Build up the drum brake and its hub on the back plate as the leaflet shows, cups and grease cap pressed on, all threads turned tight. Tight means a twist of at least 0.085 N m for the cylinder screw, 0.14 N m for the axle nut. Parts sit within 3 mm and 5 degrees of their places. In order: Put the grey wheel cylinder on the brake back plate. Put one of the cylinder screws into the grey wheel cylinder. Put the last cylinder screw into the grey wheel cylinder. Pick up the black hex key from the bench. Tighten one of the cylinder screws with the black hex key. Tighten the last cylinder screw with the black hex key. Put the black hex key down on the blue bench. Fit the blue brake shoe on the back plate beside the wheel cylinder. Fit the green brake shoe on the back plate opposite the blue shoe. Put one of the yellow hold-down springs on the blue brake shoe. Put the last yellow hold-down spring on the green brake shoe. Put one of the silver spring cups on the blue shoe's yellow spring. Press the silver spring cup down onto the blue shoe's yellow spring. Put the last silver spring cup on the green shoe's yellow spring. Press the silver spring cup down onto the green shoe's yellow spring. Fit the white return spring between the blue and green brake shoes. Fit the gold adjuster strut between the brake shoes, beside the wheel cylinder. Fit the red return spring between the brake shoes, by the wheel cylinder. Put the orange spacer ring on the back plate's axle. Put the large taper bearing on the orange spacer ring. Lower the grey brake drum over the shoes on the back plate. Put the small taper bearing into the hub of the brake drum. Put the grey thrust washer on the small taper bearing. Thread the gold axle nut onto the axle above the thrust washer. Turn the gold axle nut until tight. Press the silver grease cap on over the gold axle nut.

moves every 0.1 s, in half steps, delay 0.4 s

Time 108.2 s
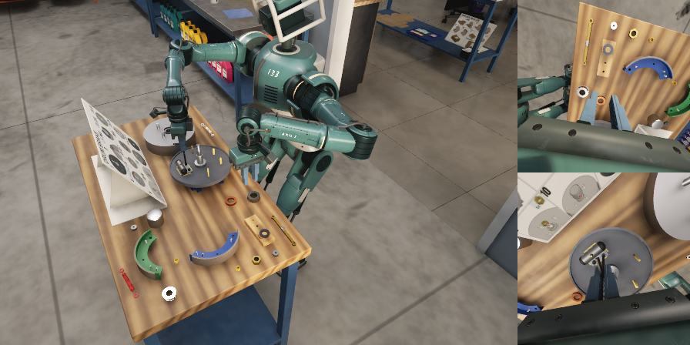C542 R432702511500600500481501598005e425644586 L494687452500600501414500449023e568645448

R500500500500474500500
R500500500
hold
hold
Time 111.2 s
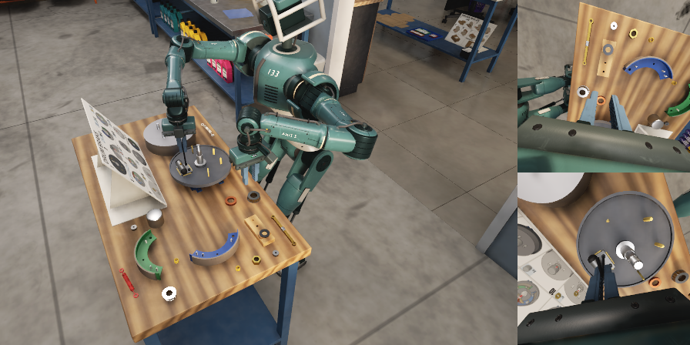C542 R432703511500600499600500505005e426640586 L495687452500600501414500449023e568645448

R498504502502620502500
R498504502502620502500
R498504502500620500500
R498502502500620500500
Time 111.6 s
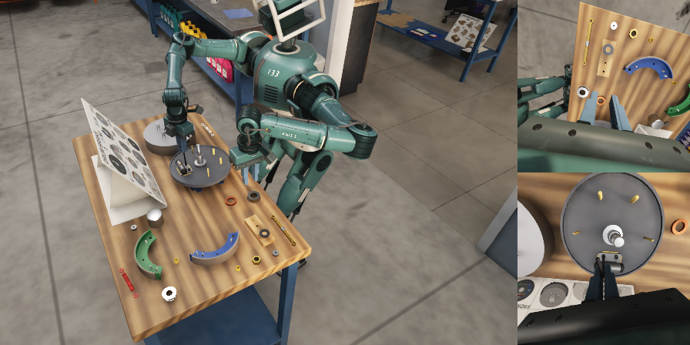C542 R432703511500600499567499426005e428636585 L495687452500600501414500449023e568645448

R500502502502620502500
R500502502502620502500
R500502502502612502500
R498502500500570500500
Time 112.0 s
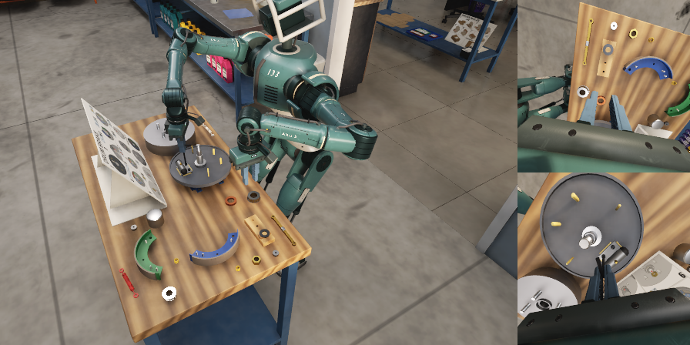C542 R431703511500600500485500401005e430632585 L495687452500600501414500449023e568646448

R498502500
hold
hold
R498496500502496502500
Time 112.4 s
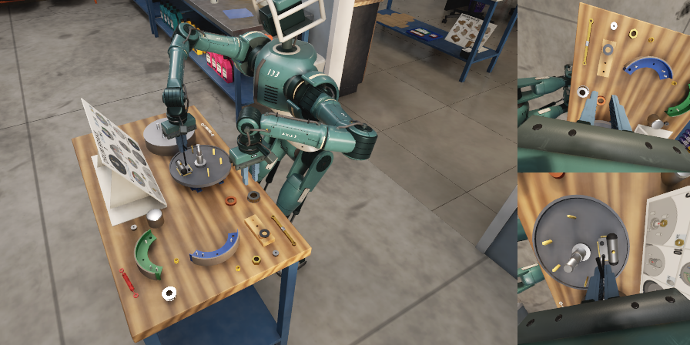C542 R432703512500600500415500448005e432628584 L495687452500600501414500449023e568646448

R498490500500484502500
R498490500500444502500
R498494500500404500500
R500500498500386500500
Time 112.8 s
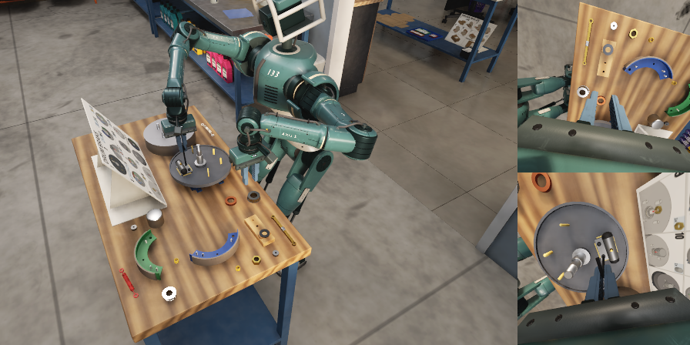C542 R432703512500600500409500458005e432627584 L495687452500600501414500449023e568646448

R499500496500382500500
R502500498500380500500e492516501
R500500498498382500500
R500500498498382500500
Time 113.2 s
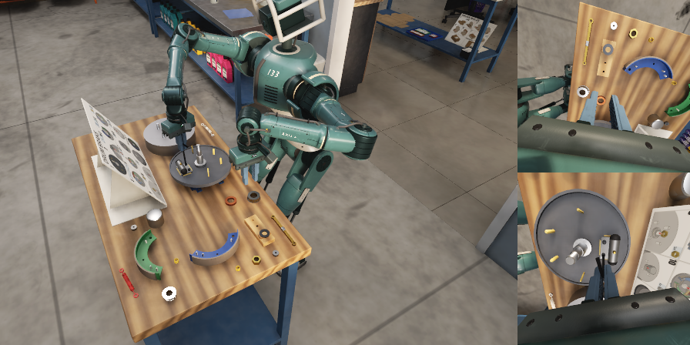C542 R431702512500600501440500420005e431629584 L494687452500600501414500449023e568646448

R502500498500382500500
R502500498500380500500
R502500500500380500500
R502500500500380500500
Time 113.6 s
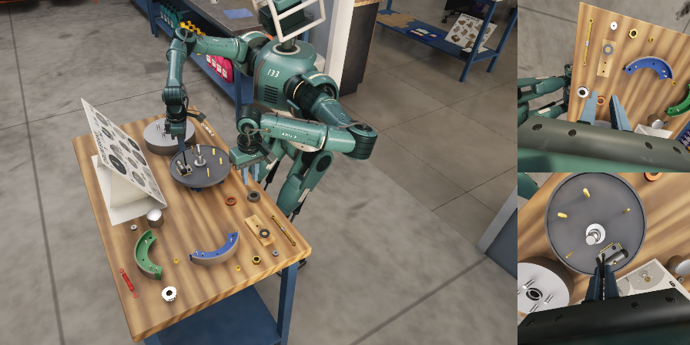C542 R431702511499600500524500403005e429633585 L494687452500600501414500449023e568645448

R502500500500384500500
R502500500500382498500e496512501
R502500500500380498500
R502502502498382500500
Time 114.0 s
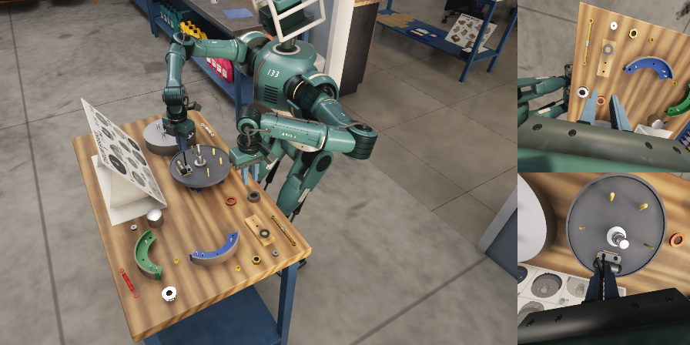C542 R432702511499600500590500457005e427637585 L494687452500600501414500449023e568645448

R502500502498382500500
R502500502500380500500
R500500502500382500500
R500500502500382500500
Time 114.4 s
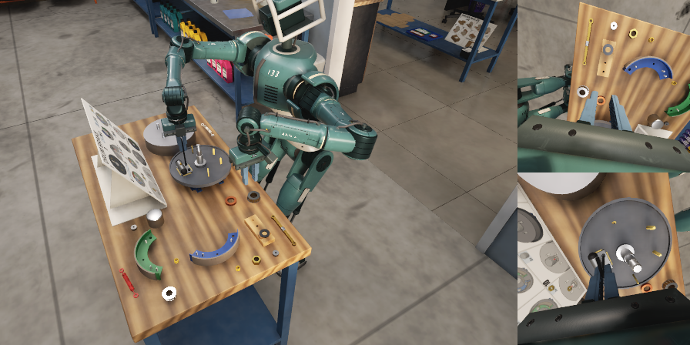C542 R432702511500600500591500542005e426640585 L494687452500600501414500449023e568645448

R500500502500382500500e500504498
R500500502500380500500
R498500500500380500500
R498500502500382500500
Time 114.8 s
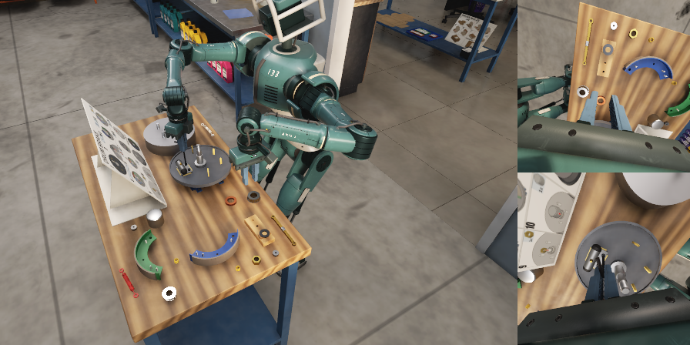C542 R432702511500600500526500597005e425644586 L494687452500600501414500449023e568645448

R498500500500388500500
R500500500500430500500
R500500500500474500500
hold
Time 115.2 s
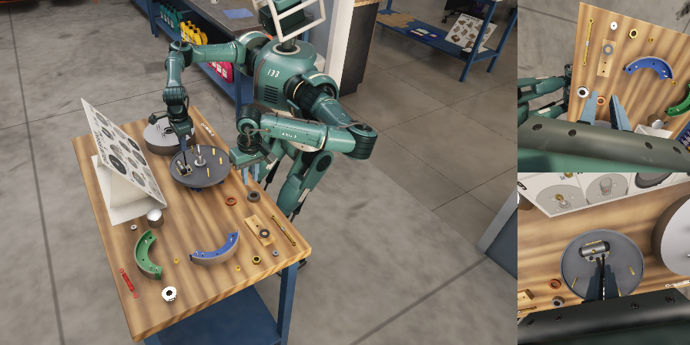C542 R432702512500600500442500581005e425645586 L494687452500600501414500449023e568645448

hold
R500502500
R500504498
R500506498
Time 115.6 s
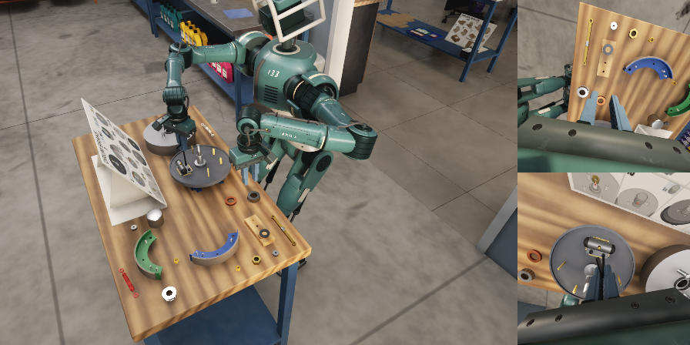C542 R432702512500600501413500550005e425647586 L494687452500600501414500449023e568645448

R500506500
R500506500
R500508500
hold
hold
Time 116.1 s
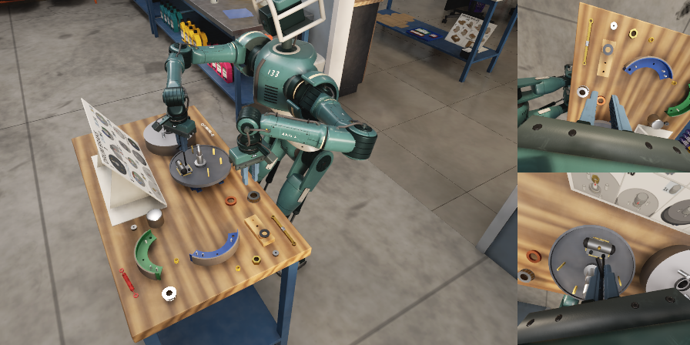C542 R432703512500600501413500550005e425647586 L494687452500600501414500449023e568645448

R500504500500488500500
R500506500500482500500
R500506500500510500500
R500506500500536498500
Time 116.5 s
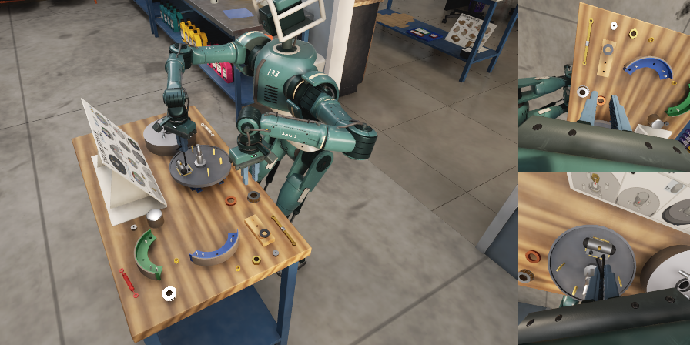C542 R432703512500600501413500550005e425648586 L494687452500600501414500449023e568645448

R500506500500518498500
R500506500500490500500
R500506500500484500500
hold
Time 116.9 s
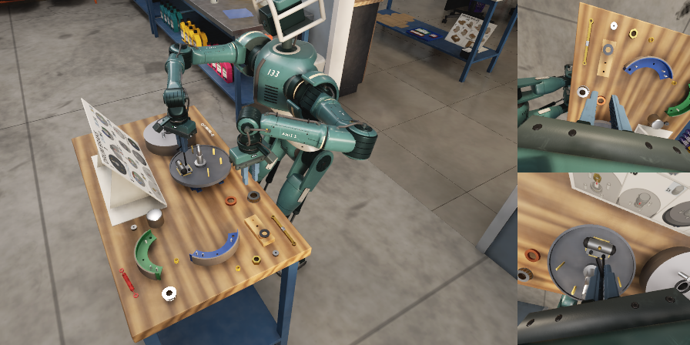C542 R432703512500600501414500552005e425648586 L495687452500600501414500449023e568645448

hold
R500504500500550500500
R500504500500598500500e502490498
R500504500500620500500
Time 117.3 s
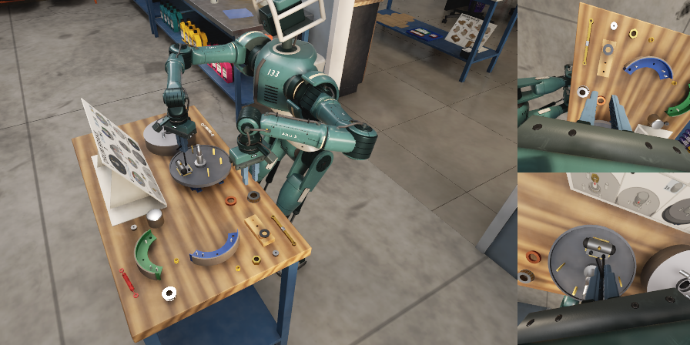C542 R432703512500600500413500550005e424648586 L495687452500600501414500449023e568645448

R500504500502622500500
R500504498502622500500
R500504498502622500500
R500504498500620500500
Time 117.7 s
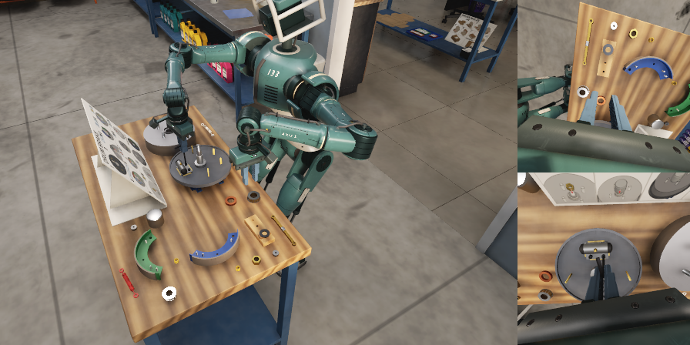C542 R432703511500600500444500583005e425647586 L495687452500600501414500449023e568646448

R500504498500620500500e504484497
R500504498500620500500
R500504498502620500500
R498504498502618500500
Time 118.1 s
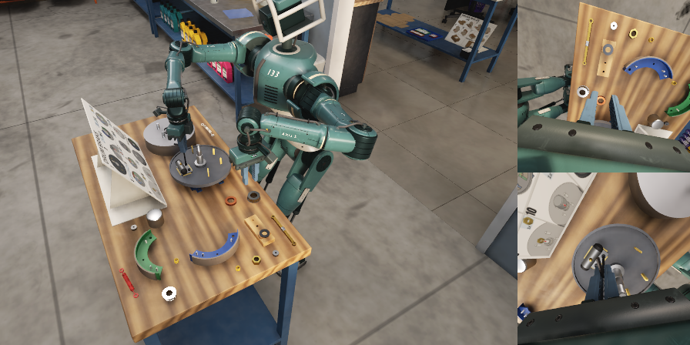C542 R432703511501600500530500595005e425645586 L494687452500600501414500449023e568646448

R498504500500620500500
R498504500500620502500
R498504500502620500500
R498504500502620500500
